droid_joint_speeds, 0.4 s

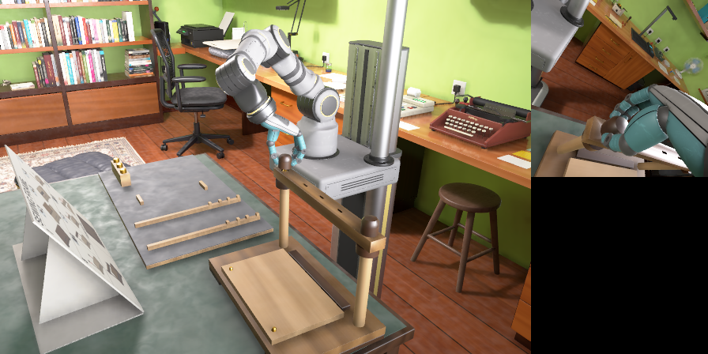R joints -2 42 52 70 2 92 -106, 360 298 251, 1 -1 -100, -91 42 -2, 21, tips 14 23 104, 20 55 104, 6 57 105. Torso joints 592. Base. Camera 830 1055 620, -44 -79 -42, -87 49 0

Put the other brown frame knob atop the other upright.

[0.01, -0.02, -0.02, 0.04, 0.02, -0.06, 0.07, 0.93, 0.000, 0.000, 0.000, 0.000, 0.000, 0.000, 0.000, 0.000, 0.000, 0.000, 0.000, 0.000, 0.000]
